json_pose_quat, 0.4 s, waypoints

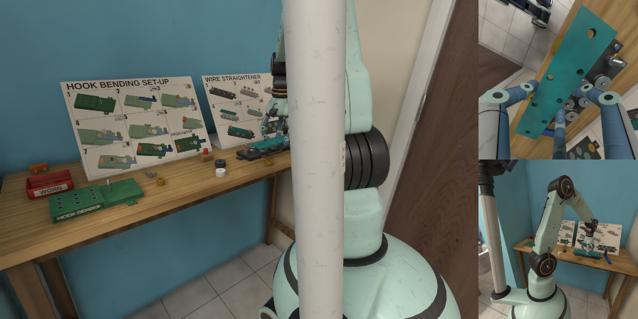R 280 -300 72, 0 -2 -100, 98 -20 1, 52, tips 0 -43 147, 24 18 145, -24 18 145. Base. Camera -162 439 364, 59 -70 -41, -76 -65 2
{"arm": {"position": [0.280, -0.300, 0.072], "rotation": [0.008, 0.773, 0.634, -0.003], "gripper": 0.052, "thumb": [0.000, -0.043, 0.147], "index": [0.024, 0.018, 0.145], "middle": [-0.024, 0.018, 0.145]}, "base": [0.000, 0.000, 0.000]}

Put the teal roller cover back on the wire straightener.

{"arm": {"position": [0.341, -0.315, 0.073], "rotation": [0.010, 0.779, 0.627, -0.001], "gripper": 0.037, "thumb": [0.000, -0.031, 0.145], "index": [0.019, 0.011, 0.143], "middle": [-0.019, 0.011, 0.143]}}
